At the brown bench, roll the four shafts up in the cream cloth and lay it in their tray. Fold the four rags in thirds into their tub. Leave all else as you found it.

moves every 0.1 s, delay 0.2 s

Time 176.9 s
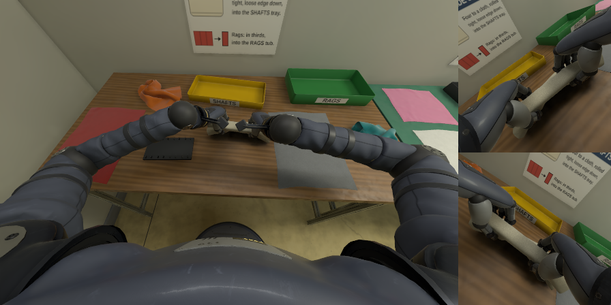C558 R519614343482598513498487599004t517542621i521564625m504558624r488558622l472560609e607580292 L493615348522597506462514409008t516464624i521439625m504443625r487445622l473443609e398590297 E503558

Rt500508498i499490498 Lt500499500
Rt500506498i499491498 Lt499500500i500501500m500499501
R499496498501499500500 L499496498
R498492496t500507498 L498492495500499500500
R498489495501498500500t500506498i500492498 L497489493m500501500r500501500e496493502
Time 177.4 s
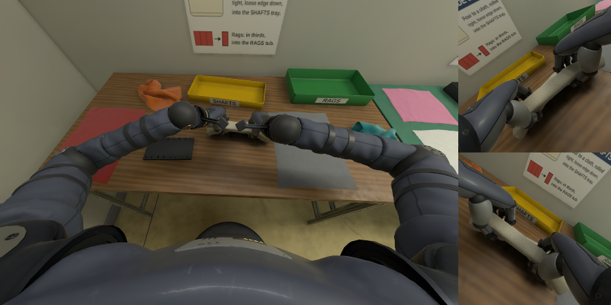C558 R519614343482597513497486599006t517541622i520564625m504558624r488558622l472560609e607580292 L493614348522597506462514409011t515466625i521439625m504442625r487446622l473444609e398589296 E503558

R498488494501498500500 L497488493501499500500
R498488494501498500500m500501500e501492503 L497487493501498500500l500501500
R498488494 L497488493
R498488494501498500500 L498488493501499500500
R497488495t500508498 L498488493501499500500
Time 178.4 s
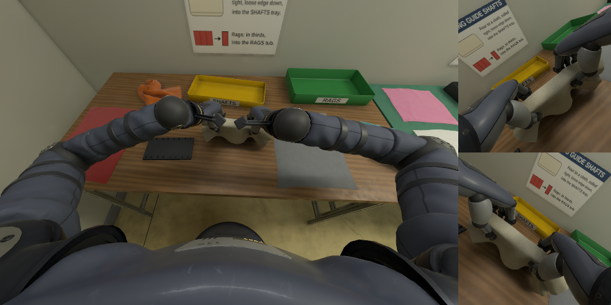C558 R517602337481597515492483598006t517540622i521564625m504558624r488558622l472560609e607574295 L490602341522597510467517407011t515467625i521439625m504443625r487447622l473445609e396585297 E503558

R497488494501498500500i500492498m500501500 L497488492500498500500
R497488494501497500500t500506498i500493498 L496488492501498500500
R496488494 L496488492501498500500t500497499
R496488494501498500500 L497488492501498500500
R497488494501498500500t500508497i500492498m500499500 L497488493
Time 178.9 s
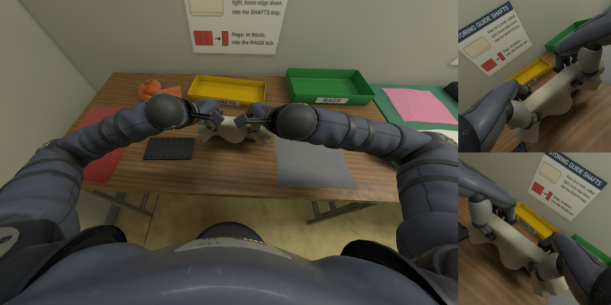C558 R515596334481597516489482598006t517540622i521563625m504559624r488558622l472560609e606572296 L488596337522597512471519406011t515466625i521439625m504443625r487447622l473445609e395583298 E503558

R497488493501497499500t500510497 L497488492500499500500
R497487493i500491498 L496488492500498500500
R496487494501498500500e499492504 L496487492501498500500
R496488494501498500500i499491498e499491504 L496488492501498500500
R498491495501498500500t500508497i499492498 L498491494
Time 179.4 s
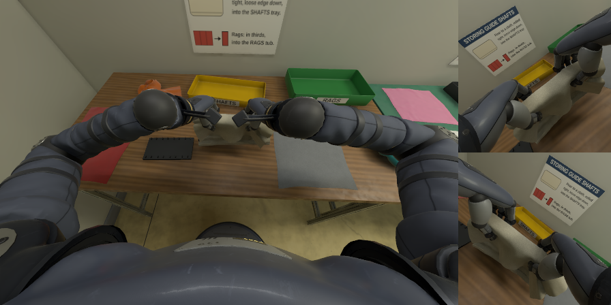C558 R513589331481597517485480597005t517541622i521564625m504558624r488558622l472560609e605569298 L486589333522597514474520406010t515466624i521439625m504443625r487447622l473445609e395581299 E503558

R499496497t500507498r500499500
Rt500506498i500493498m500501500
hold
Rt499506498
hold
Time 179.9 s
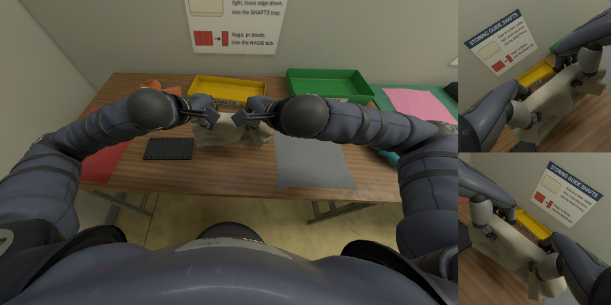C558 R513587330480596517484479597006t517540623i521563625m504559624r488557622l472560609e605568299 L486587331521597515475520405010t515466624i521439625m504443625r487447622l473445609e395580300 E503558

Rt500509497i500492498m500499500
hold
hold
hold
hold
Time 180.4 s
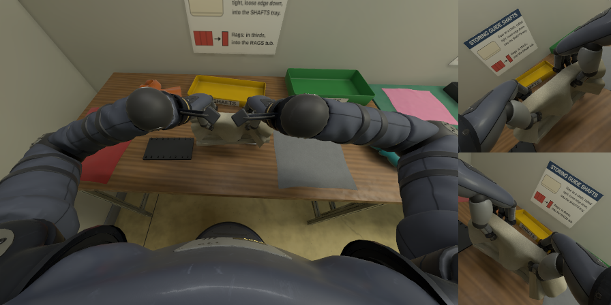C558 R513587330480596517484479597006t517540623i521563625m504558624r488557622l472560609e605568299 L486587331521597515475520405010t515466624i521439625m504443625r487447622l473445609e395580300 E503558

Rt500508497
hold
hold
hold
hold
